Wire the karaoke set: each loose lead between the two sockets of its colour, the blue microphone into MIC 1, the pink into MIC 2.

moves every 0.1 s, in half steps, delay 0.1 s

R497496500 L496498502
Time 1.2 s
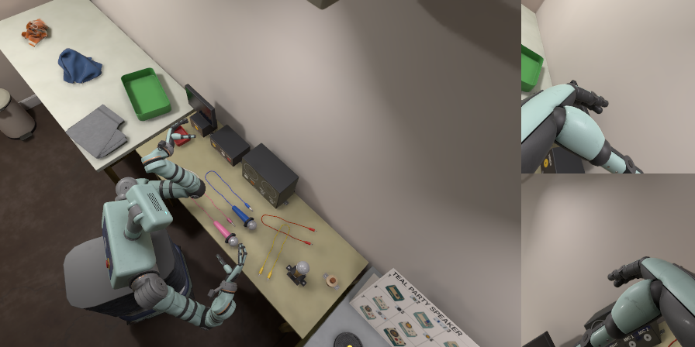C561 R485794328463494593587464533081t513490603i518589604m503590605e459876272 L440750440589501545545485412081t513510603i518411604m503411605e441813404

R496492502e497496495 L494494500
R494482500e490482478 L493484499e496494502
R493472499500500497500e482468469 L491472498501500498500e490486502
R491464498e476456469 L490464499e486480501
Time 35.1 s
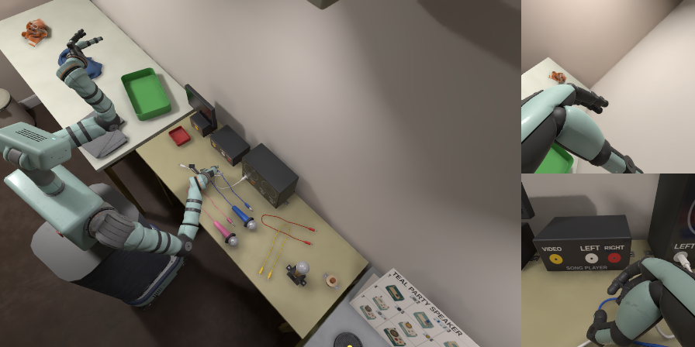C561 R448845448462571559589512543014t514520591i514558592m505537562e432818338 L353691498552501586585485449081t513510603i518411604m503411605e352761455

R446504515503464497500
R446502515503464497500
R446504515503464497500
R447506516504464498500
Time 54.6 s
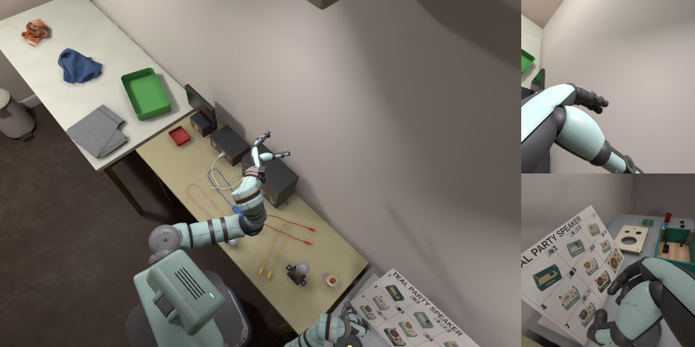C561 R602789271542569559570517431013t514521590i514558592m505536563e534816234 L522691385581501558557484420081t513510603i518411604m503411605e504761345

hold
hold
hold
hold
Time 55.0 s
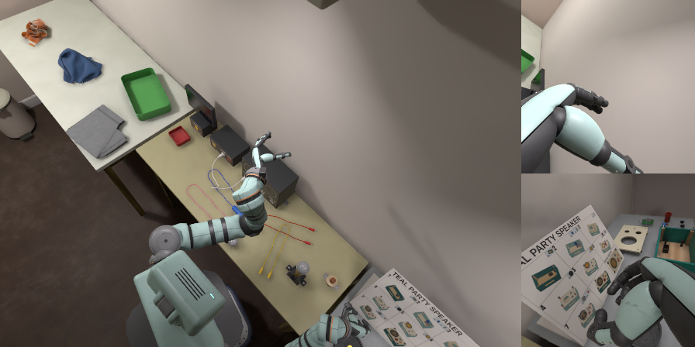C561 R603790270542569559570517431013t514521590i514558592m505536563e534816233 L522691384581501558557485420081t513510603i518411604m503411605e504761345

hold
Li499500500m500510501
Li497500500m500536490
Li496500500m501550470
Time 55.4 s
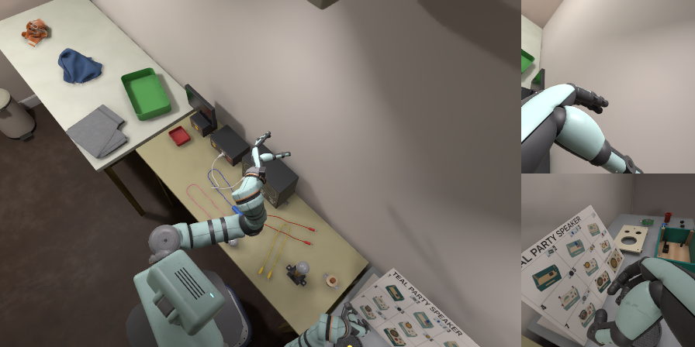C561 R603789271542569559570517431013t514521590i514558592m505536563e534816234 L522691384581501558557485420081t513510603i518411604m503412605e504761345

Li496500500m502539462
Lm502519469
Lm501505485
Lm500502494
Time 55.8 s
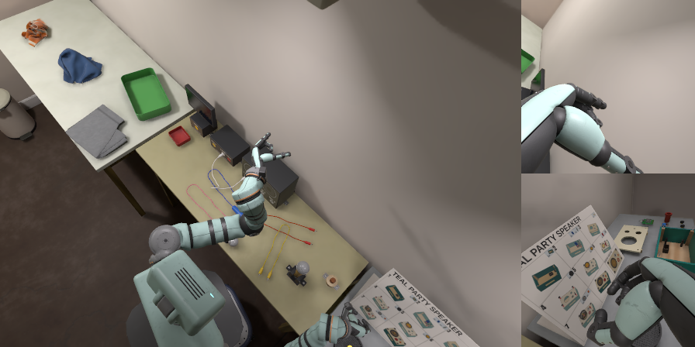C561 R603789270542569559570517431013t514521590i514558592m505536563e534816234 L522691384581501558557485420061t513510603i513412604m505462570e504761345

Lm500501496
L496502502500502500500t500495501i500505501m500500497
L493512502499504502500t500491500i500510496
L490528505497508503500t500489496i500512492
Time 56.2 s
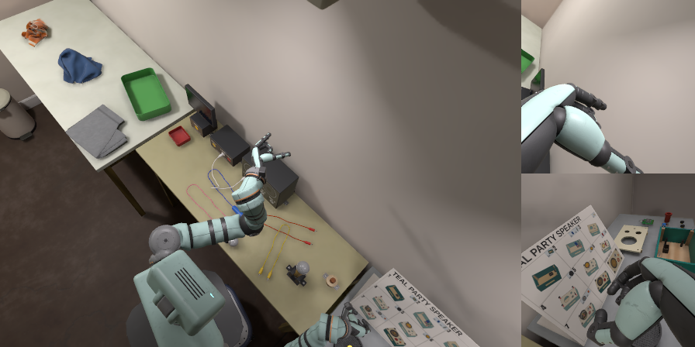C561 R603789270542569559570517431013t514521590i514558592m505536563e534816234 L522691384582501557557485419058t513510604i513414605m505464563e504761345

L489542509498512506500t500487489i500510489
L487556512496516507500t500488487i500509488
L484572516495520509500t500489490i500510493e487558500
L480584517495524512500t501489495i501510497e478568513
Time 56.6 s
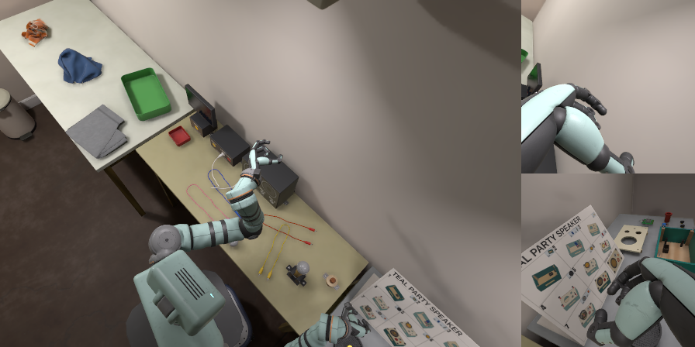C561 R603789270542569559570517431013t514521590i514558592m505536563e534816234 L520703386588506548548485414032t513492594i513431593m505463563e502772344

L478592520494526513500t501490498i501507499e470574517
L479596522496526515500t501495499i501505500e466576513
L479598522496528515500i500504500e459578515
L478598520496528515500i500503500e457576508
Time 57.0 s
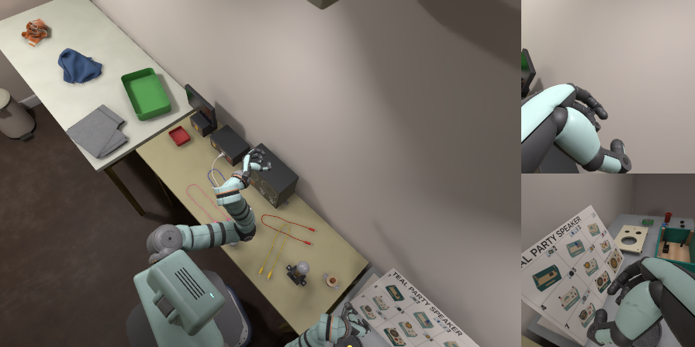C561 R603789271542569559570517431013t514521590i514558592m505536563e534816233 L517722390594515532534486407019t514483591i514439592m505463563e497785346

L479598519498528514500t500499500e449576504
L480598520498528514500t500497500e431582520
L480598520498528514500i501504499m500500499e402586538
L479598522500528516500t500499500i500501500e373588548
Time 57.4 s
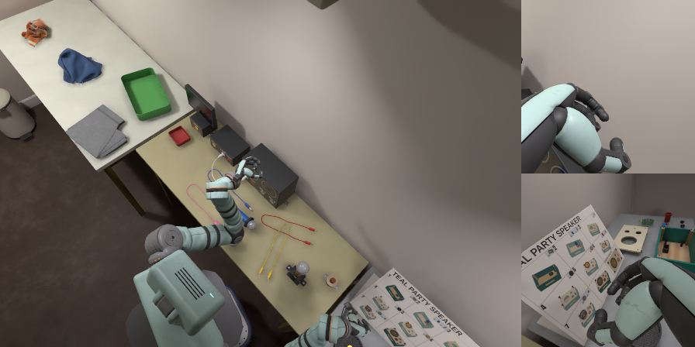C561 R603789270542569559570517431013t514521590i514558592m505536563e534816233 L513748394596527508512488402015t514481590i514442592m505463563e478808352

L479598522501528514500t500498499i500502499e349580548
L480598520501528514500t500499500i500498500e351564528
L480598517501528514500m500500501e383548496
L482598519501528514500e414538475
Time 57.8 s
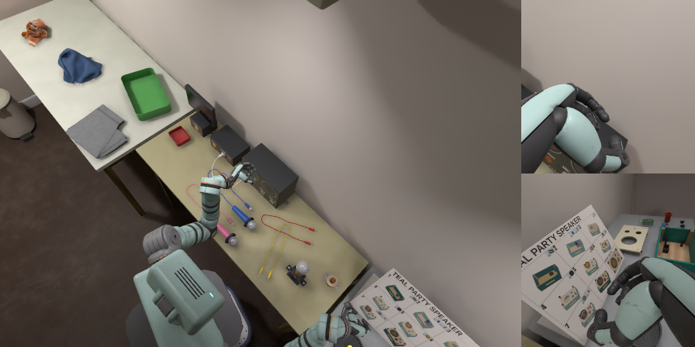C561 R602789271542569559570517431013t514521590i514558592m505536563e534816234 L509768398593537491495489401013t514479590i514444591m505463562e454820358

L483600520504528514500e434530470
L483598520505528512500e445522472
L482598519505528512500e454516477
L482598519507528514500e463510482
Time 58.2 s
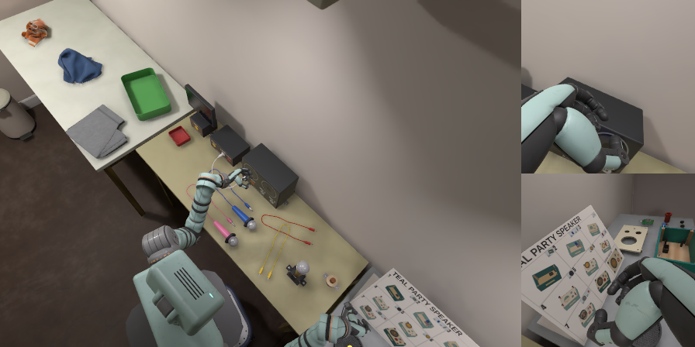C561 R603789271542569559570517431013t514521590i514558592m505536563e534816233 L505791402584546473475490404013t514479590i515442591m505463563e437827351

L482598519507526514500e469506487
L482598519507526514500e475504492
L482598519510526513500e483500499
L483598517510526513500e487498502
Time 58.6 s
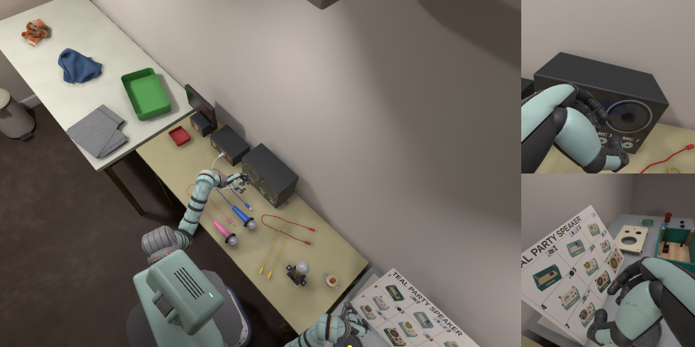C561 R603789271542569559570517431013t514521590i514558592m505536563e534816233 L500814406572555459456491411013t514479590i515442591m505463563e430829348

L483596517510526513500e492498509
L484594516509526511500e498496512
L488586511511524509500e504496514
L492572506511520509500e508496512
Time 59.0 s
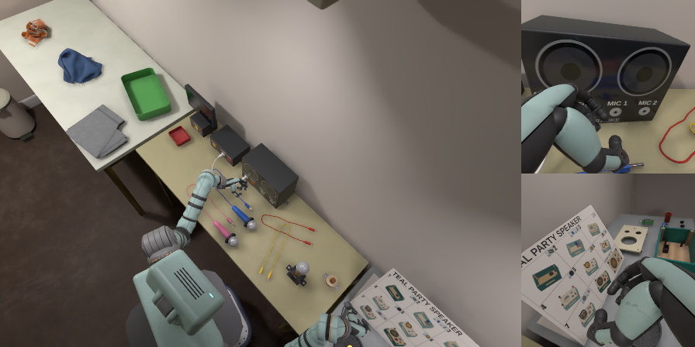C561 R603789271542569559570517431013t514521590i514558592m505536563e534816233 L497837409558564449439492421013t514479590i515442591m505463563e428829350

L497560500508516506500
L503544497506514505500
L505530494505510504500
L504518493503506503500
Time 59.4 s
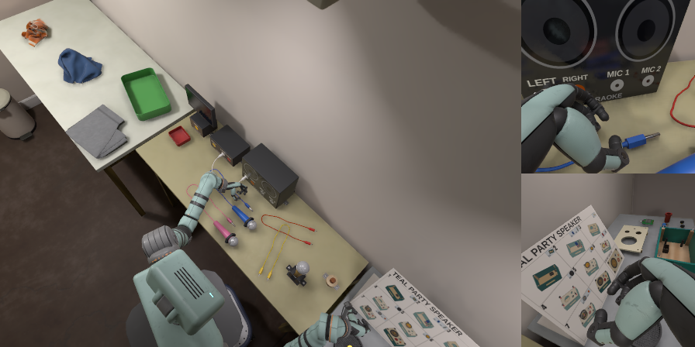C561 R603789271542569559570517431013t514521590i514558592m505536563e534816234 L496852410547569446429493430013t514479590i515442591m505463563e429828352

L502504494
L500496497502500501500
L500496497
hold
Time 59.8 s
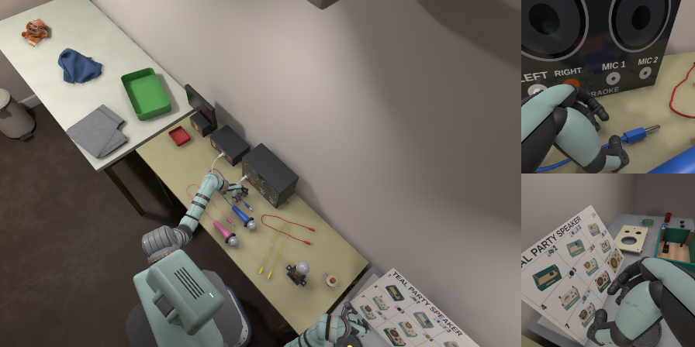C561 R603789271542569559570517431013t514521590i514558592m505536563e534816234 L496854410545571445427493432013t514479590i515442591m505463563e430828352

L501498496t500502500i500499500
L506502492
L512508486
L517512480
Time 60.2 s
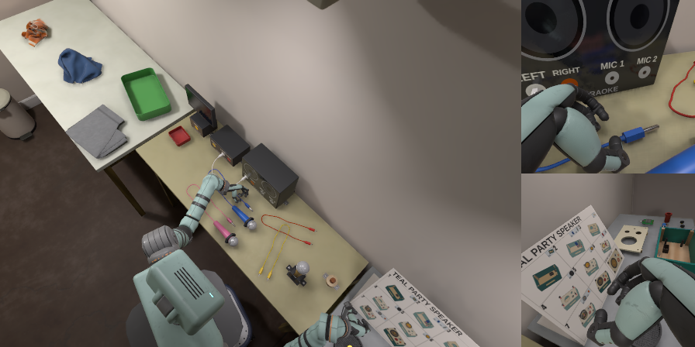C561 R603789271542569559570517431013t514521590i514558592m505536563e534816234 L497855409545571446427493432015t514480590i515441591m505463563e430828351

L519514477e499504489
L518516479e494502492
L513518482e498502493
L508518488e498502496
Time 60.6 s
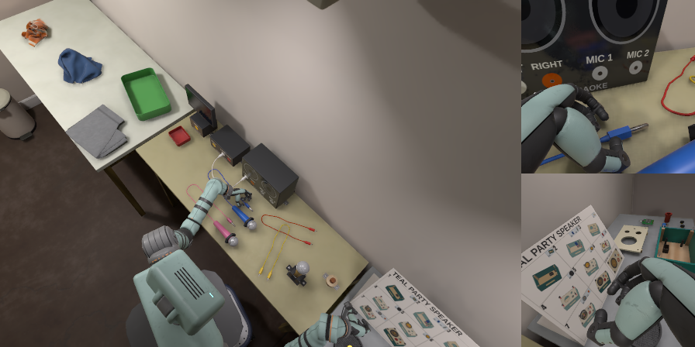C561 R603789271542569559570517431013t514521590i514558592m505536563e534816233 L501859405544571446427493432016t514481590i515441591m505463563e430829349

L504514493e494500500
L504510495e492498504
L501508496e495498503
Le497500500
